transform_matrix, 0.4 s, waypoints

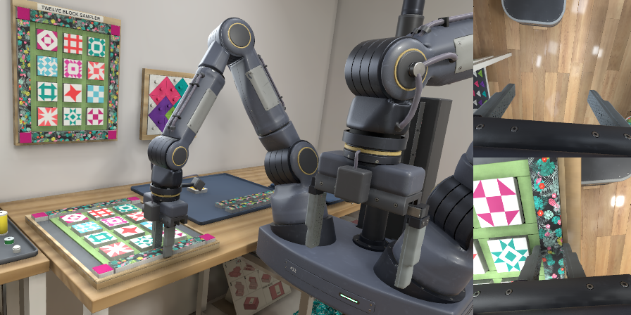R 369 -310 37, 0 0 -100, -2 100 0, 31. L 415 163 229, 0 0 -100, 0 100 0, 110. Base. Camera 829 351 421, -70 -69 -19, -71 70 9
right matrix: -1.000 -0.021 0.003 0.369 -0.021 1.000 -0.002 -0.310 -0.003 -0.003 -1.000 0.037; gripper: 0.031
left matrix: -1.000 0.000 -0.002 0.415 0.000 1.000 0.000 0.163 0.002 0.000 -1.000 0.229; gripper: 0.110
base: 0.000 0.000 0.000

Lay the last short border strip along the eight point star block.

right matrix: -1.000 -0.021 0.003 0.370 -0.021 1.000 -0.003 -0.310 -0.003 -0.003 -1.000 0.035; gripper: 0.046
left matrix: -1.000 0.000 -0.002 0.415 0.000 1.000 0.001 0.163 0.002 0.001 -1.000 0.229
